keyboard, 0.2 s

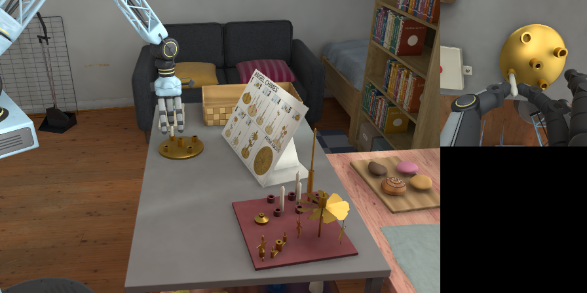R -207 697 1510, 2 100 -8, 16 -8 -98, 5, tips 0 -15 175, 30 95 177, 0 13 177, -30 95 176. Camera 798, -1 48 88, 100 2 0

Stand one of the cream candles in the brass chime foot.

> f4 x5
